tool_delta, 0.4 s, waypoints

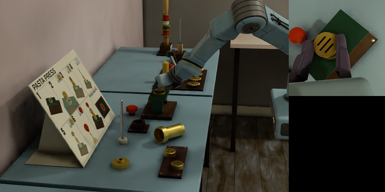R 62 611 1800, -52 59 62, 77 0 64, 36. Camera 727, -1 34 94, 100 2 0

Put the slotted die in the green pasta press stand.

R490500507500500500464
